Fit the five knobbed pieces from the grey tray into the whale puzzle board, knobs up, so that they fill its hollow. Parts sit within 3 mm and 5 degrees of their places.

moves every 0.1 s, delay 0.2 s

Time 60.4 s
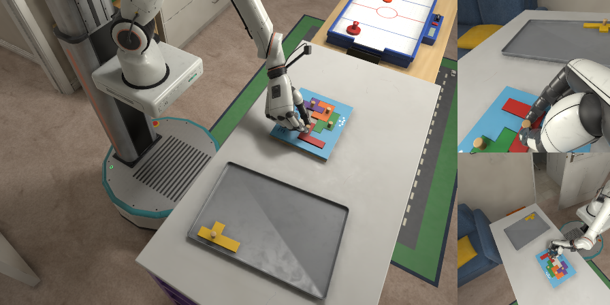C555 R566703421561577483463509407002t522548677i523579678m509564589r486561580l469559572e478568467

R498501498504499498500m500499505r500499504l501498504
R497501498503500498500m500499504r500499504
R498501499502500499500
hold
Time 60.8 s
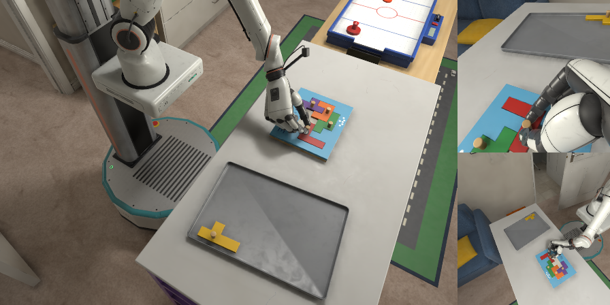C555 R566703420564576488465515408003t522547677i523579678m509563593r486560583l469558575e476567466

R499500500t501507498
Rt501508498i500497499m500500499r500500499
Rt501504499i500498499
R499499500t500499500i500499500m500500501r500500501
R499498500i500501500m500500501r500500501
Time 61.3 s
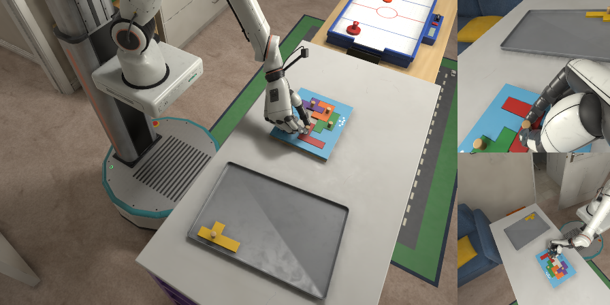C555 R566703420565575489465517408003t522547677i523578678m509562595r486559584l469557576e476567465

Rt500498500i500502500
R499497500t500498500i500503500
Rt500497500i499503500
R499496500t500493500i498511500m500500503r500500503l500499502
R499493499499499499500t500488500i498516500l501498504
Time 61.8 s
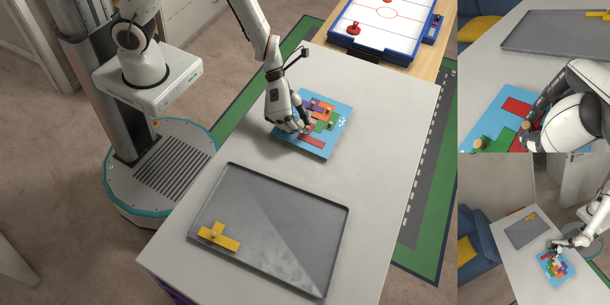C555 R566703420565575489465517408006t521544677i523580678m509562596r486559585l469557577e475567465

R498488498498497499500t500485500i499520500m500501505l501498504
R497483496497496499500t500488500i500515500m500500503r500500503l501499504
R493480488495496498500t500495500i500509500m499500503
R486483474493495499500m499500503r500500503l500500502
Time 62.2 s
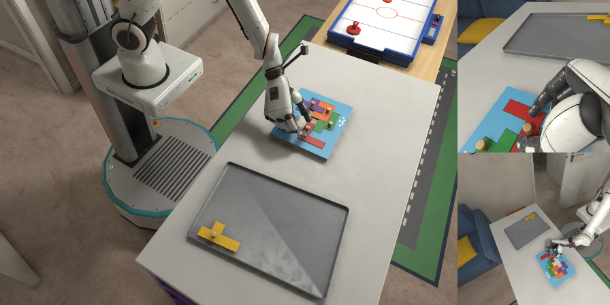C555 R566700420566575489467516407026t521532677i521596678m509563599r486559588l470555580e473565465

R481487463492495499500t500501500r500499502l500500502
R477491456492495498500m500500503r500499502l500501502
R474495454493495498500r500499502
R472497455494495498500m500499502r500499502
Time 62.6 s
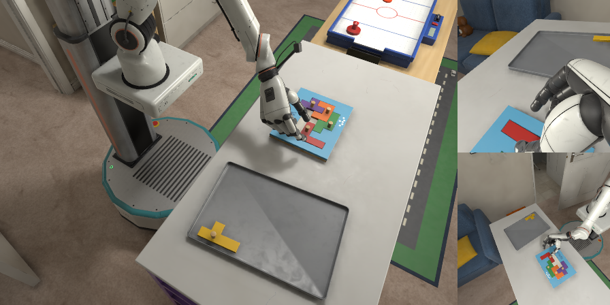C555 R560692407568572487475506403036t521527677i522605678m508563603r486558592l470555584e465561460

R470499455495495498500
R470500456496496497500
R468499456498497497500
R466499456499497498500
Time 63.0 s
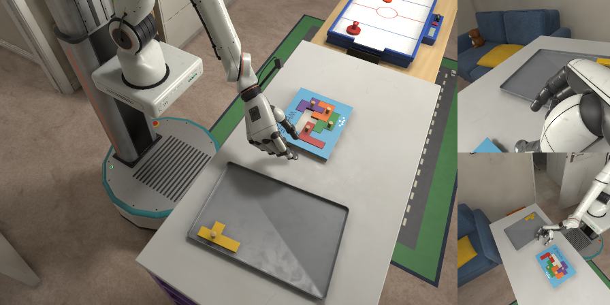C555 R550691390570570488484500401035t521528677i522606678m509562606r486557594l470556585e461561453

R465500458499497498500
R463500458499497498500
R463499460500497498500
R462499461500497499500
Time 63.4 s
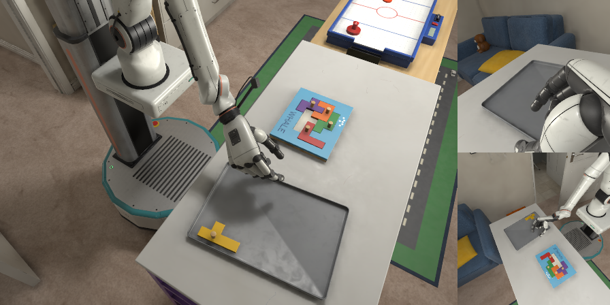C555 R536691371574567491490498401035t521528677i522606678m509562606r486557594l470556585e455561443

R461499462500496500500
R460499464500496500500
R459498465500495501500
R459498467500494503500
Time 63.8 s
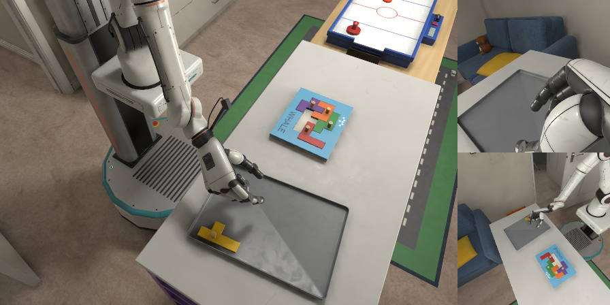C555 R518691353576565497497499400035t521528677i522606678m509562606r486557594l470556585e444563431

R458498468500493504500
R456498469499492505500
R457498471499492507500
R456497471498492510500
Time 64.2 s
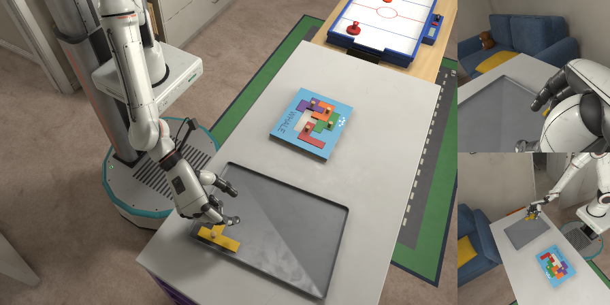C555 R502691340574567504506499400035t521528677i522606678m509562606r486557594l470556585e437565425

R461497476498492510500
R467497481498493509500
R476498487499495508500
R483498491499496507500
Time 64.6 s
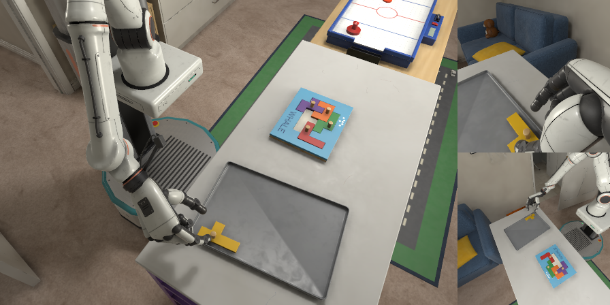C555 R483690328564576512519499402035t521528677i522606678m509562606r486557594l470556585e429568420

R489498495
R494499498499499502500
hold
R500499500500500501500
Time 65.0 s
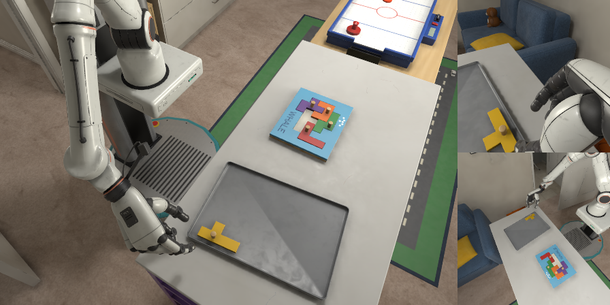C555 R474690324557581515525500403035t521528677i522606678m509562606r486557594l470556585e426569418

R500499501
hold
hold
hold
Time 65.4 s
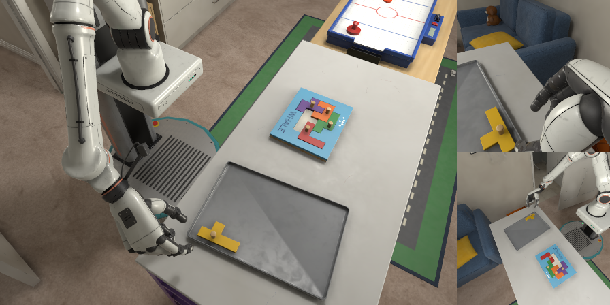C555 R474690323556582515526500403035t521528677i522606678m509562606r486557594l470556585e426569418

hold
R501499502
hold
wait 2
R510507502t500506500i500496500
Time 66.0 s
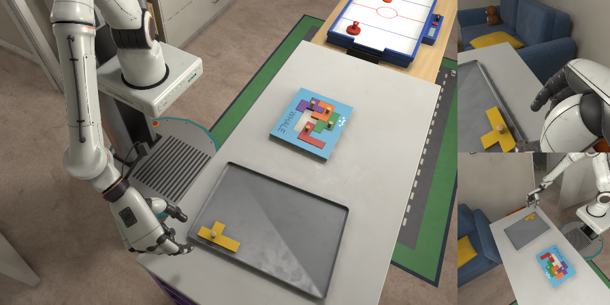C555 R474690324556582515526500403035t521528677i522606678m509562606r486557594l470556585e426568419

R519514504
R526521506t500505500i500496500
R527521506t500505500i500496500
R524519507499500500500t500504500i499496500
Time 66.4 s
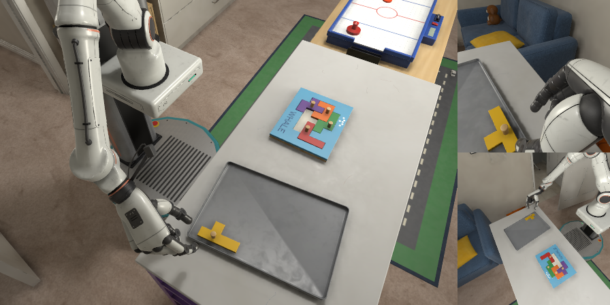C555 R479695324555582515526501403028t521533677i522603678m509561606r486557594l470556585e429571416

R519515506t500504500i499496500
R513510505t500504500i500495500
R508506503t500504500i500495500
R504502502t500504500i500495500
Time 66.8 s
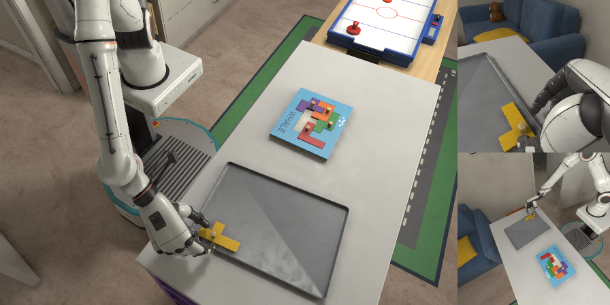C555 R489703326555582515526500403022t522537677i521599678m509561605r486557594l470556585e434573413

Rt500505500i500495500
R500499501t500504500i500495500
Rt500504500i500494500
Rt500505500i500494500
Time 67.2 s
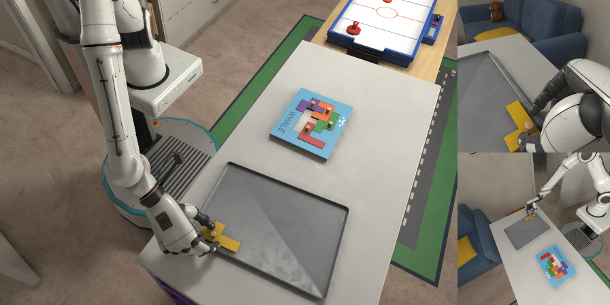C555 R491704327555582515526500403013t522543677i522593678m509561605r486557594l470556585e434574412

Ri500494500
Rt499505500i500494500
Rt499505500i500494500
Rt500505500i501494500
